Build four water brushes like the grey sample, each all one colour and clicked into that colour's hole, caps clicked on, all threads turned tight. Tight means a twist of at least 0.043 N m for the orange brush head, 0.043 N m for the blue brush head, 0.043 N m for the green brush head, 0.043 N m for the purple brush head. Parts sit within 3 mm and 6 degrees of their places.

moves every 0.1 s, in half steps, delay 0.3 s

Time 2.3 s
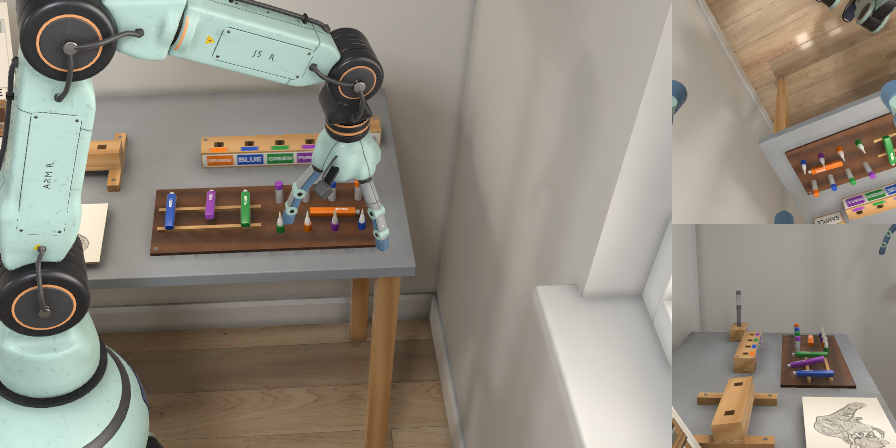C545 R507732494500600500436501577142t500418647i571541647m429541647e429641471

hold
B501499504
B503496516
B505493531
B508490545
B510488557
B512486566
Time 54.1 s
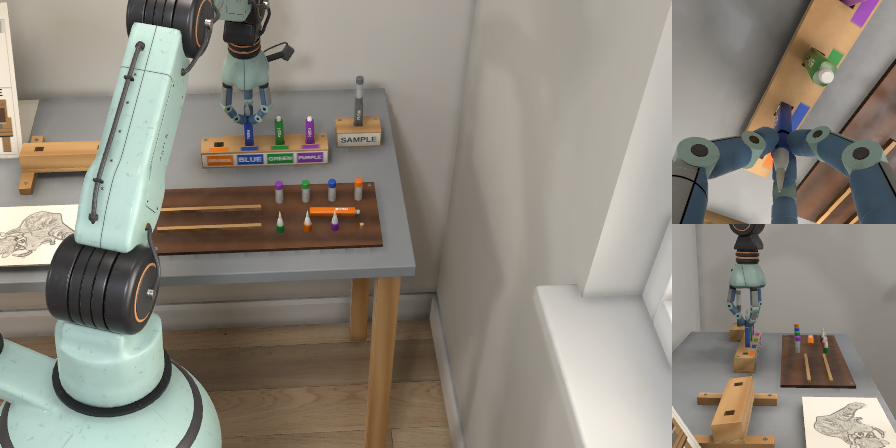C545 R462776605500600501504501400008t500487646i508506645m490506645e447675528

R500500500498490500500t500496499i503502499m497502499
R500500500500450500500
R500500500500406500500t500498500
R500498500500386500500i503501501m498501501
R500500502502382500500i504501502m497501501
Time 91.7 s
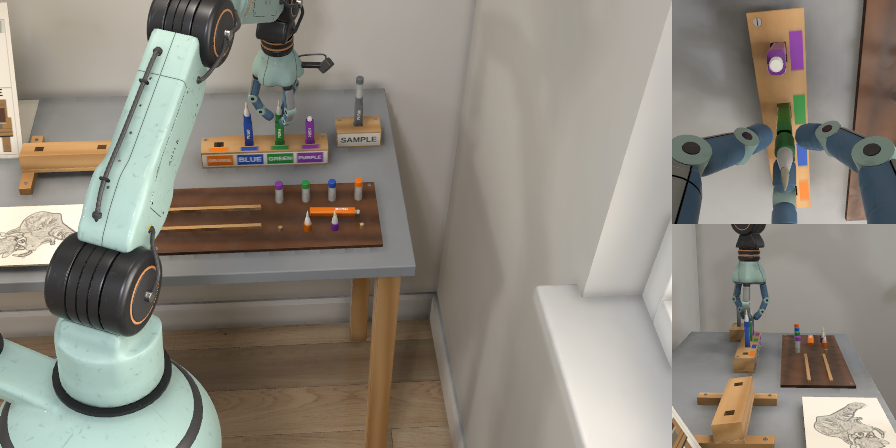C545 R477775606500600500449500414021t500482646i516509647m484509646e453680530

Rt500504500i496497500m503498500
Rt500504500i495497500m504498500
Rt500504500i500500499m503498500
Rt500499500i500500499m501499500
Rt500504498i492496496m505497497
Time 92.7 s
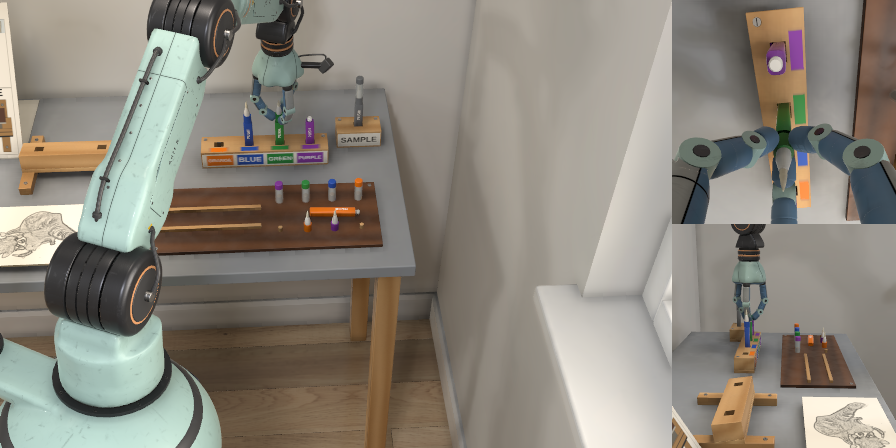C545 R477775606500600500447500415010t500487646i511506647m489507646e453680530

R500502500498618500500t500511494i484492490m514492491
R500500500498620500500t500511494m515491491
R500502502500618500500
R500502502500618500500
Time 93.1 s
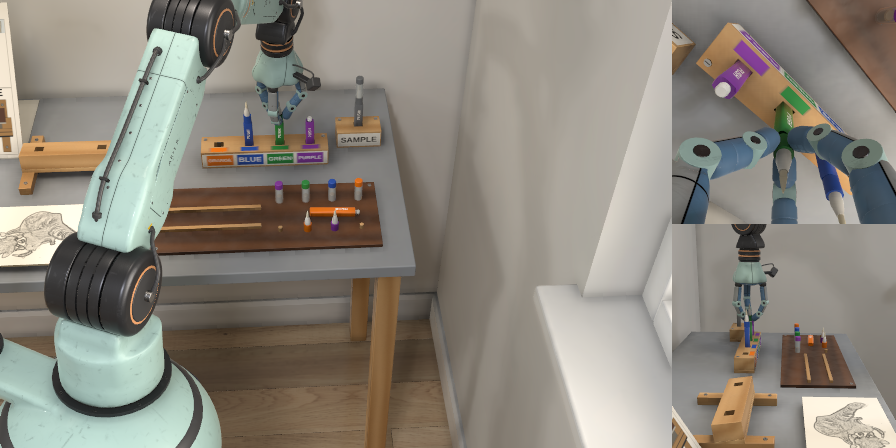C545 R477775606500600500403500477009t500488646i511506646m489507646e453680530

R500500500498618500500
R502500500498618500500
R502502500500620500500
R500502500500620500500
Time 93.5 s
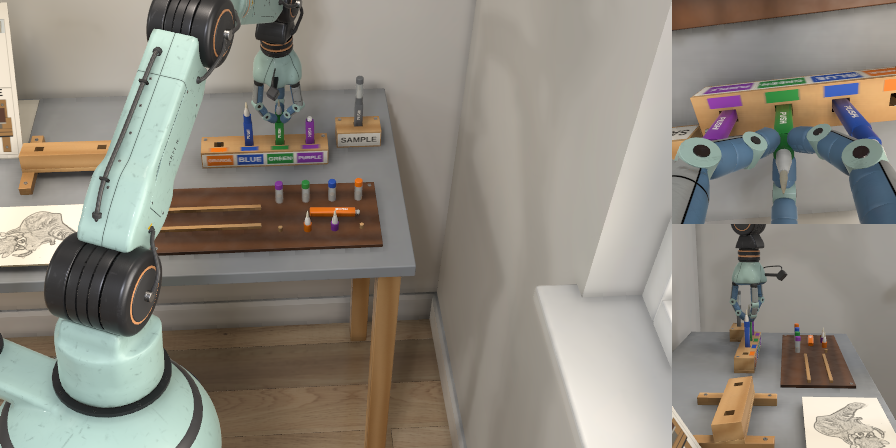C545 R476775606500600500421500562009t500488646i511505646m489507646e453680530

R500500500500616500500
R500502500500618500500
R500502500500620500500
R500502500498618500500
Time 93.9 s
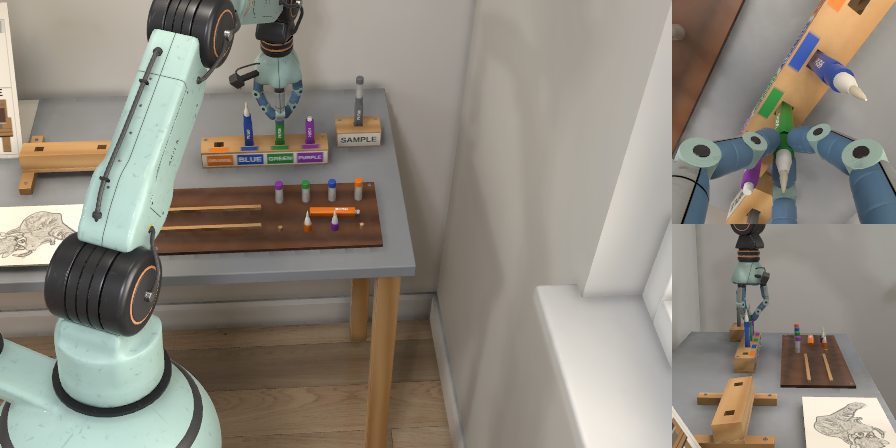C545 R476776607500600500499500600009t500488646i511505646m489507646e453680530

R500502500498618500500
R500502500500618500500
R500502500500618500500
R500502500500618500500
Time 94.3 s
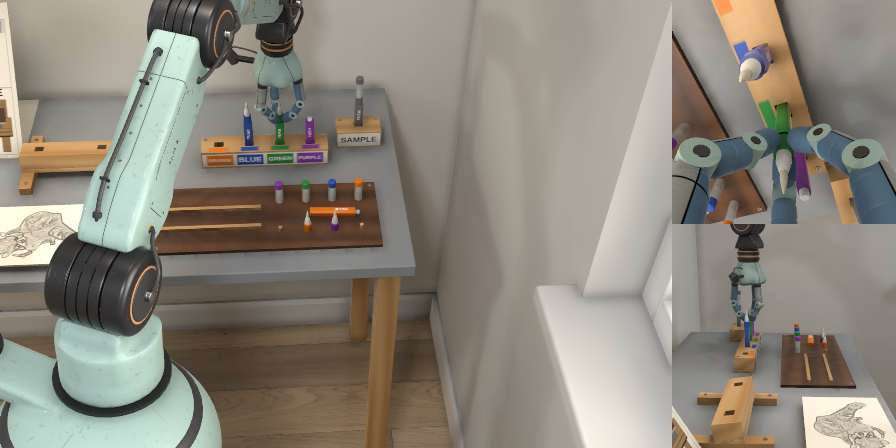C545 R476776607500600499578500563009t500488646i511505646m489507646e453680530

R500502500500618500500
R500502500500618500500i484493491
R500502500500620500500
R500502500500618500500
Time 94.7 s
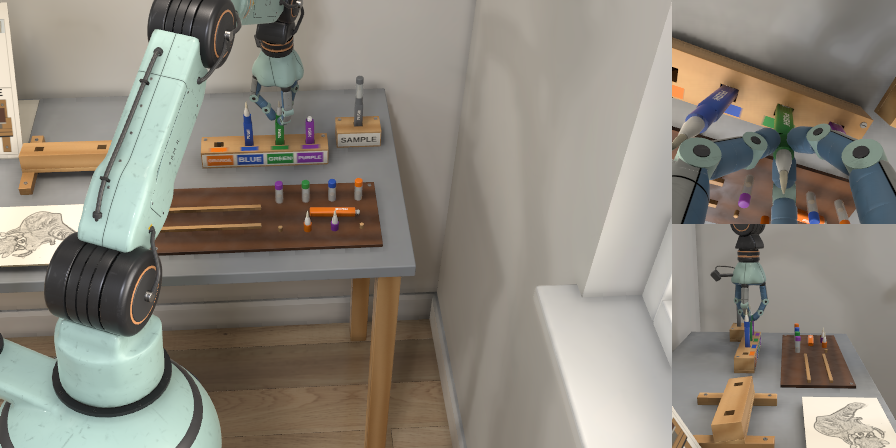C545 R477776607500600500598500480009t500488646i511505646m489507646e453680530

R500502500498616500500
R500502500498618500500
R500502500500592500500
R500502500500544500500
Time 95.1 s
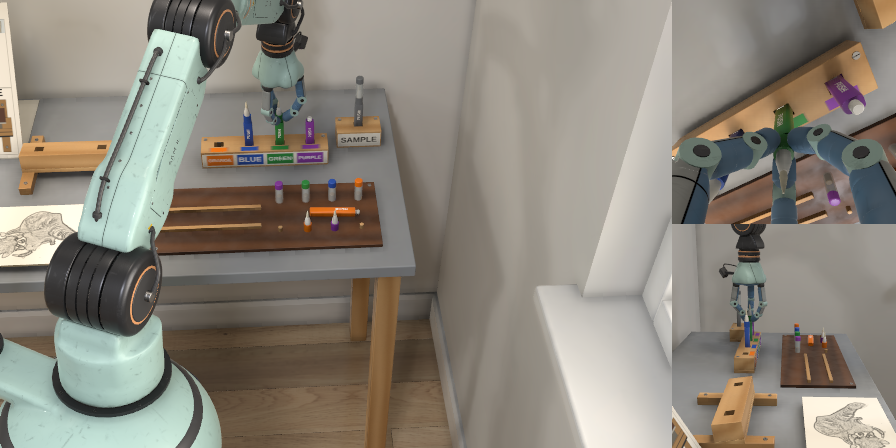C545 R477776607500600500545500411009t500488646i510506646m489507646e454680530

hold
hold
R500500500t500508496i488495494m512492493
Rt500503499i496498498m504497498
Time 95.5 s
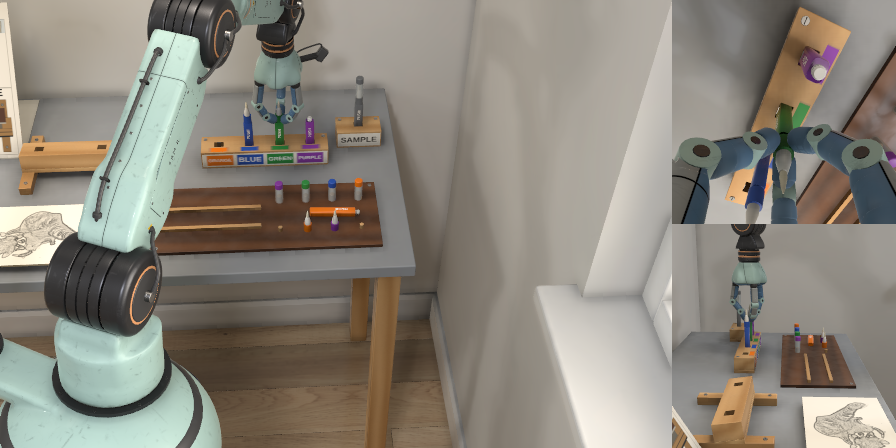C545 R477776606500600500494500400009t500488646i510506646m489507646e454680530

R500498500t500499500i501500500m499501500
R500498500500492500500t500497500i503501500m497502500
R500500500500450500500t500496500i503502500m497502500
R500500500502406500500
R500500500502386500500i503502500
R500500500500382500500t500499500
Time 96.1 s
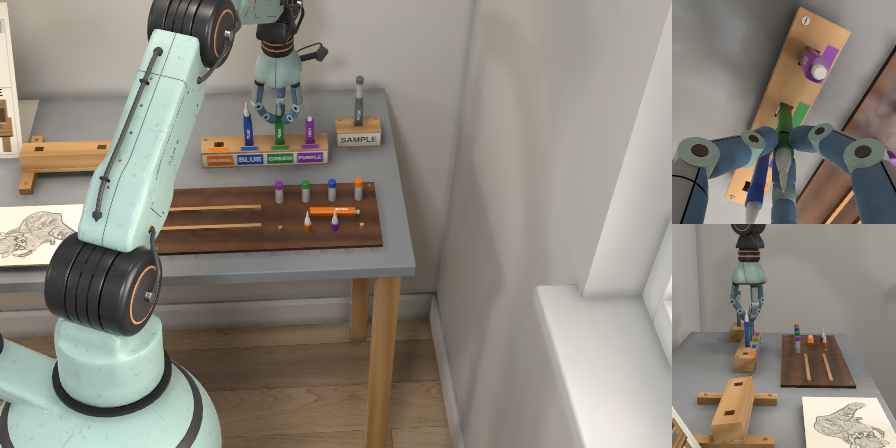C545 R477775606500600500496500400013t500486646i512507647m487508646e454680530

R500500500500384500500t500499500m499501500
R500500500502382500500t500498500i501501500
R500500500502382500500
R500500500500380500500
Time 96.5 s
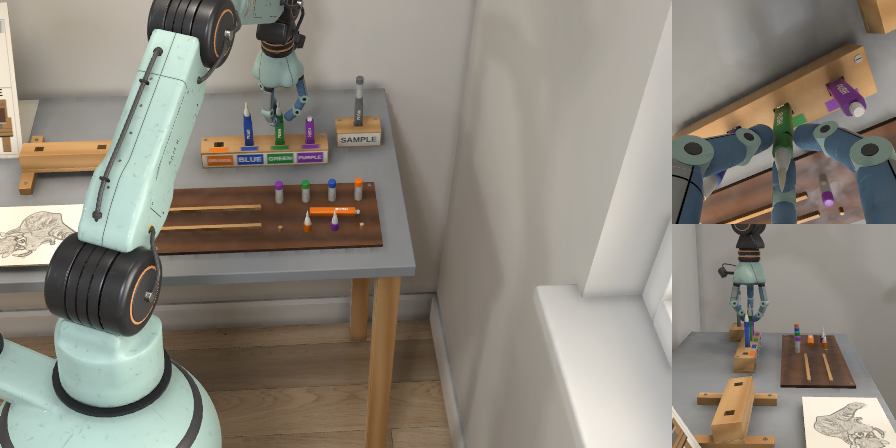C545 R477776606500600500568500427019t500483646i515508646m485509646e454680530

R500500500500382500500
R500500500500382500500
R500500500500382500500
R500500500500382500500
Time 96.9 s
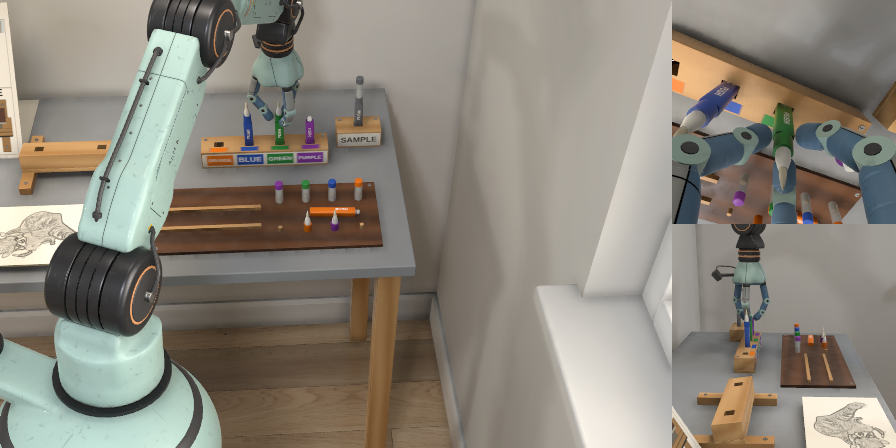C545 R477775606500600500600500507021t500481646i516509646m484510646e453680530

R500500500500382500500
R500500500500380500500
R500500500500380500500
R500500500500382500500
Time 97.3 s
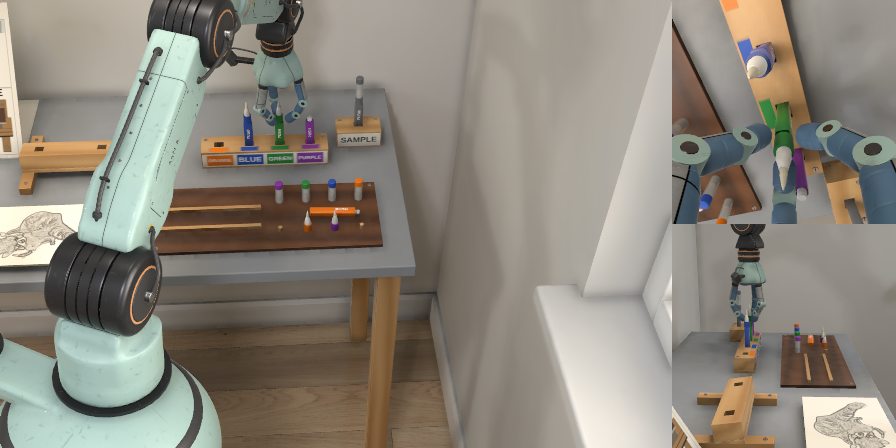C545 R477776606500600500558500582022t500481646i516509646m484510646e453680530

R500502500500382500500
R500502500500382502500
R500500500500382502500
R500500500502382500500
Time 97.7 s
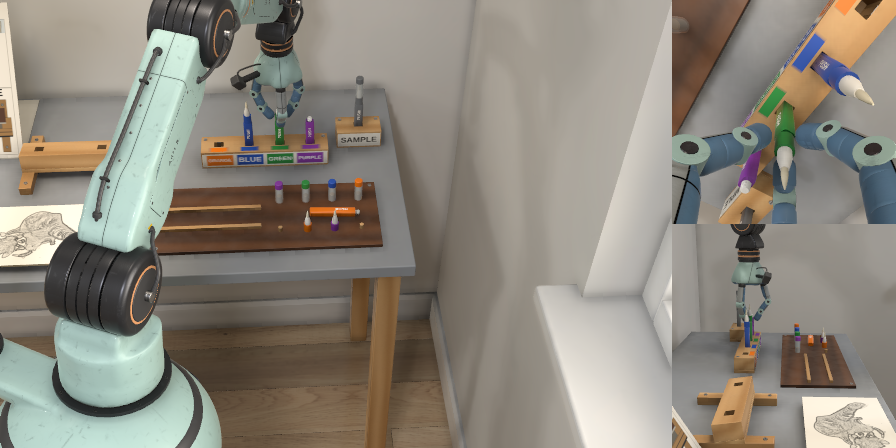C545 R477775606501600500472500596022t500481646i516509646m484510646e453680530

R500500500502382500500
R500500500500384500500
R500500500500382500500
R500500500502380500500
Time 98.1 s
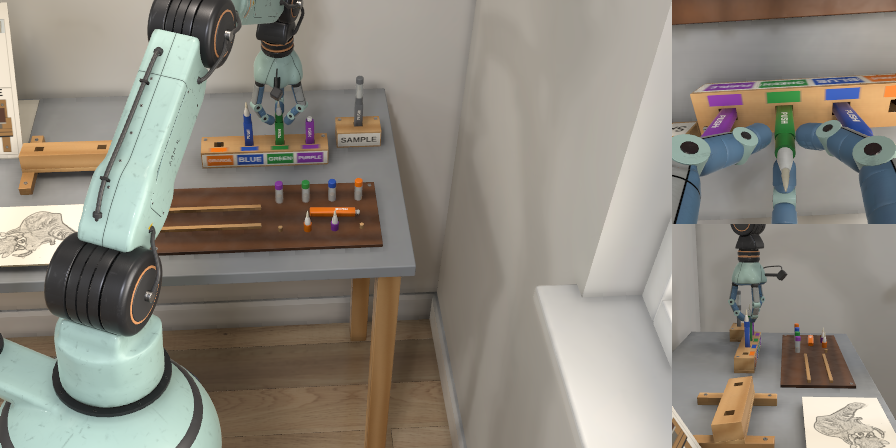C545 R477776606500600500407500538022t500481646i516509646m484510646e453680530

R500500500502382500500
R500500500502392500500
R500500500500432500500
R500500500500476500500
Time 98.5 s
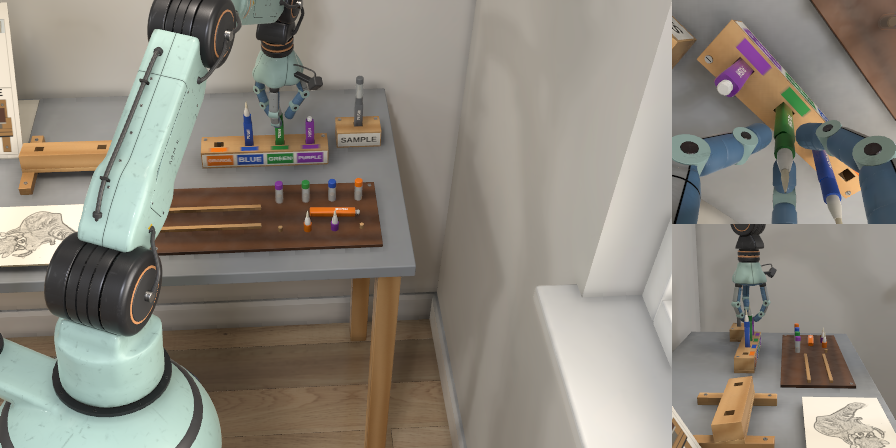C545 R477776606500600500412500452022t500481646i516509646m484510646e454680530

hold
hold
Rt500504500i496498500m503498500
hold
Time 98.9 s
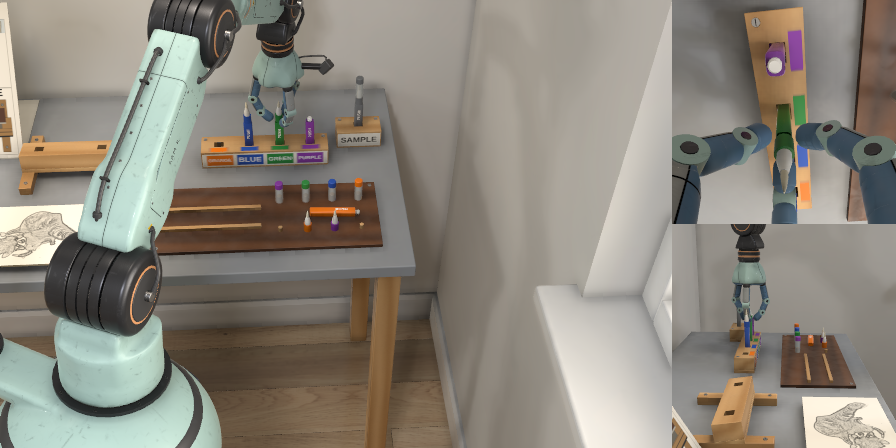C545 R477776606500600500448500414022t500481646i516509646m484510646e454680530

Ri496498500
Rt500504500i496497500m503498500
Rt500504500i496497500m503498500
Rt500504500i498499500m504498500
Rt500502499i496498498m503498498
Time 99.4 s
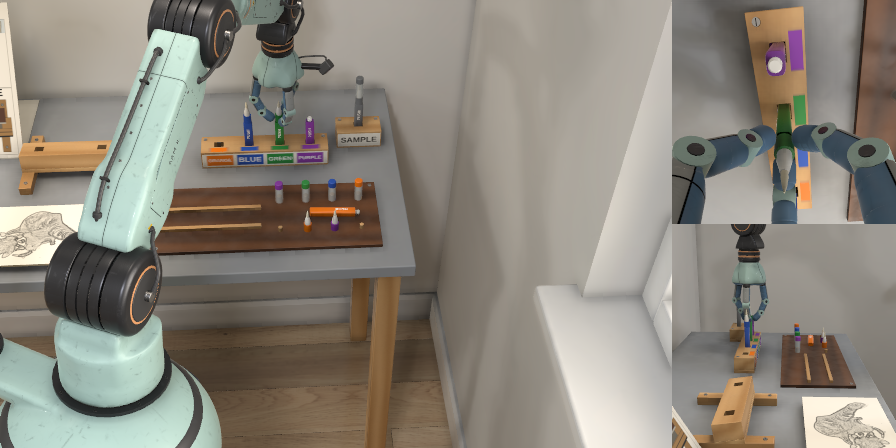C545 R477776606500600500448500414015t500485646i513508646m487508646e454680530

Rt500506496i490494493m509494494
Rt500510494i485491490m514492491
Rt500508496i488493493m511494494
R500500500500508500500i489494494m510495495
R500500500500548500500
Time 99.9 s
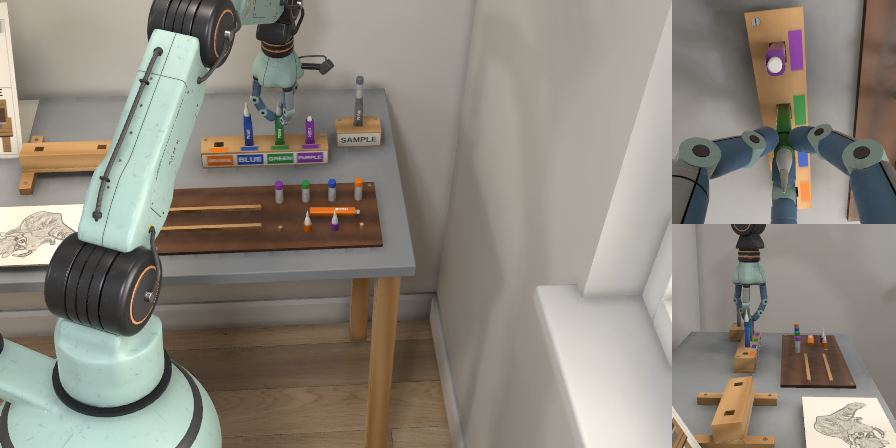C545 R477776606500600500448500415010t500487646i511506646m488506646e454680530

R500502500500592500500
R500502500498614500500t500508496m511494494
R500500500498618500500t500509495i487493492m512493493
R500502502498618500500t500510495i485492491m514492492
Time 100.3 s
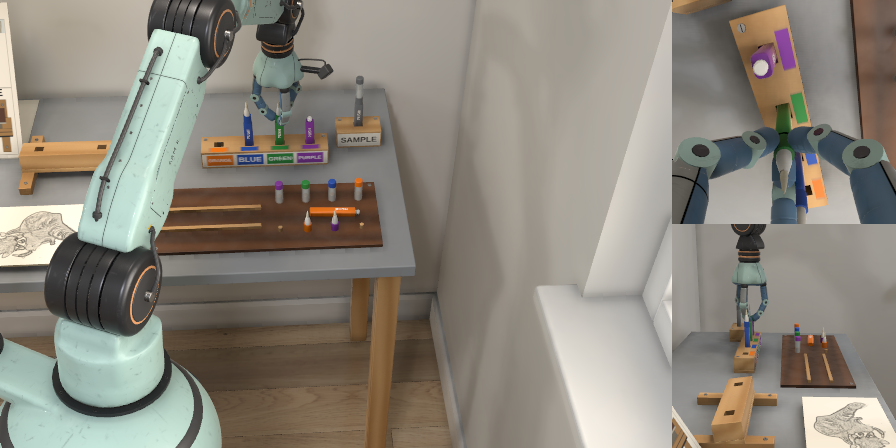C545 R477776606500600500428500430010t500487646i511506646m488507646e454680530

R500502500500618500500t500511494i484492490m515492491
R500500500500618500500
R500500500498618500500
R500500500498618500500
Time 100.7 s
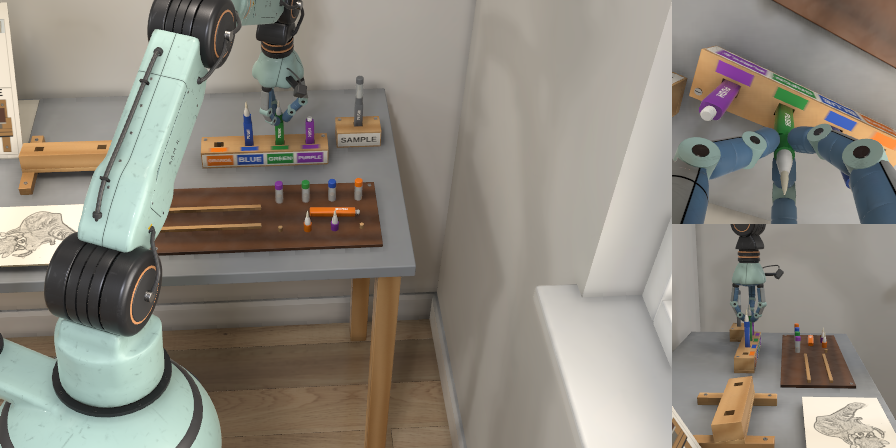C545 R477776607500600500401500511009t500488645i511506646m489507646e454680530

R500500500498618500500
R500500500500618500500
R502500500500618500500
R502500500500618500500
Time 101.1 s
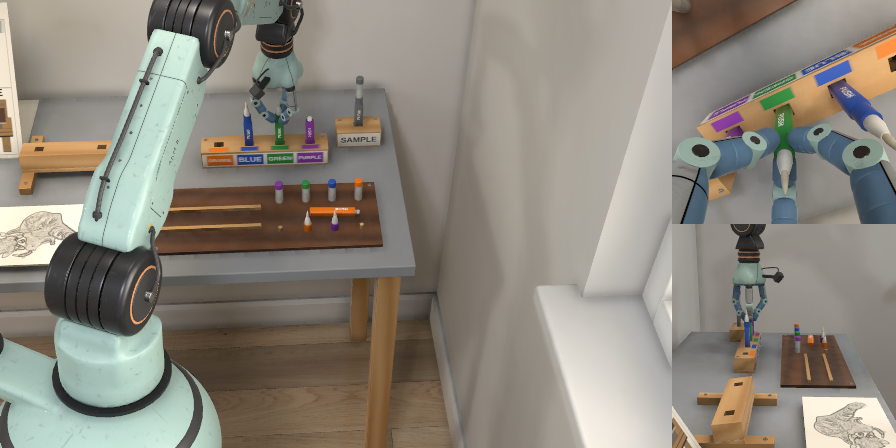C545 R476776606500600500447500585009t500488645i511506646m489507646e453680530

R500500500498620500500
R500500500498618500500
R500500500500618500500
R500500500500618500500
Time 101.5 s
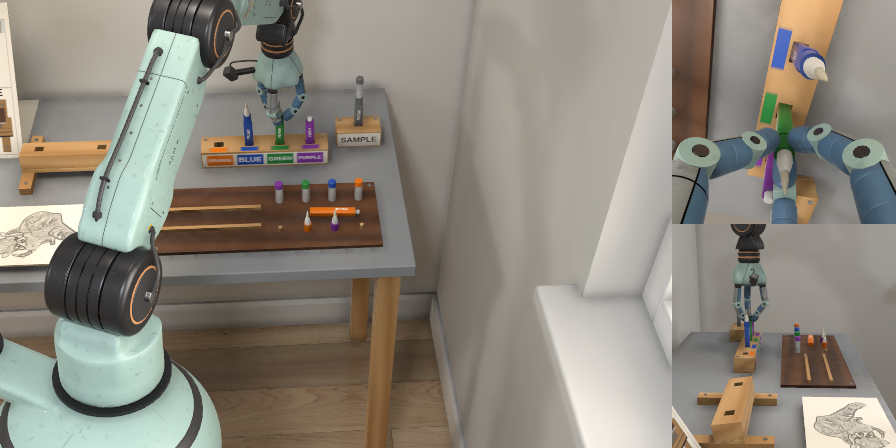C545 R477776606500600500533500595009t500488645i511506646m489507646e453680530

R500500500500618500500
R500500500500618500500
R500500500500618500500
R500500500498620500500
